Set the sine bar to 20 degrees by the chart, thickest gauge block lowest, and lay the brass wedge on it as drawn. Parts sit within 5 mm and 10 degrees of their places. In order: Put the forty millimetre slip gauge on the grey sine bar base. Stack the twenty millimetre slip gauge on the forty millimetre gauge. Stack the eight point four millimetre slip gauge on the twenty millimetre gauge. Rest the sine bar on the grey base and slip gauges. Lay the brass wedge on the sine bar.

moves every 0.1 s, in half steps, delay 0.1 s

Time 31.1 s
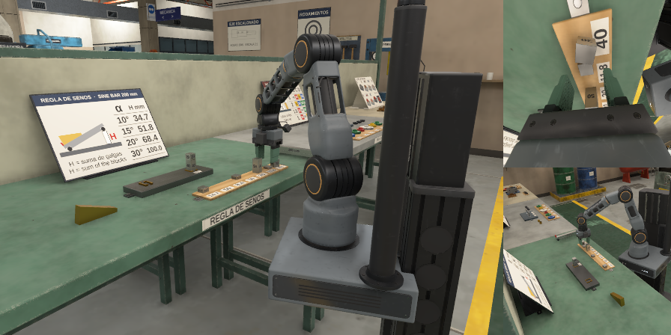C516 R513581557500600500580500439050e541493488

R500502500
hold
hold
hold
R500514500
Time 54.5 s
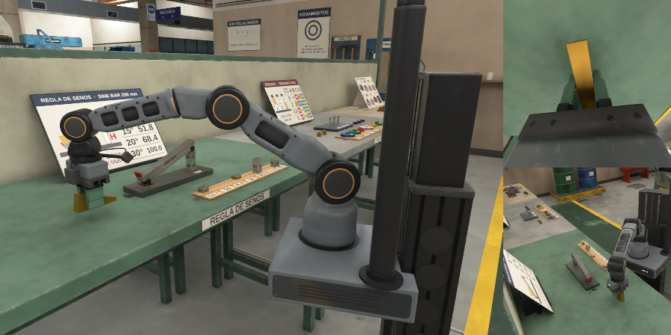C516 R402581455501600500581499441022e486522460

R532462585513502490500
R537468596517502489500
R540470602518500487500
R540472602518500487500
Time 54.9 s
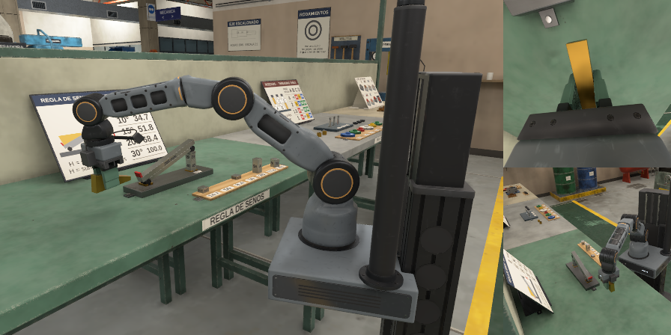C516 R409573471507599509580499441022e489517466

R539474603518500487500
R539476603518500487500
R537480599517500489500
R534488587511500491500
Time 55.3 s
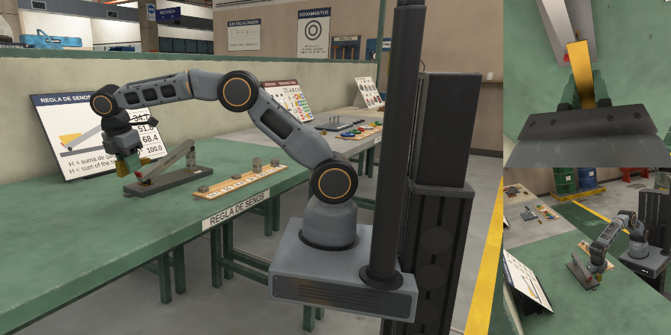C516 R417568493516596521580499441022e492514472

R529496573508500494500
R519506549
R510512527
R504508510
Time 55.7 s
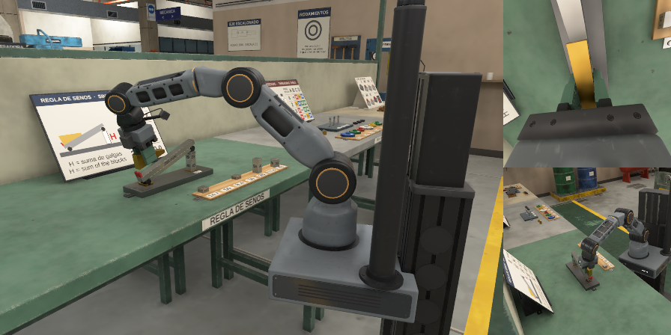C516 R423568508520594527580500441022e495512477

R500502503
R500498500
hold
hold
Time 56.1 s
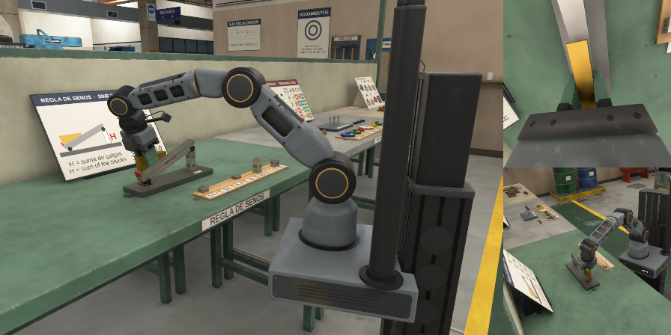C516 R424570509520594527580500441022e495513477

hold
R500502500
R500508500501500499500
R500510500
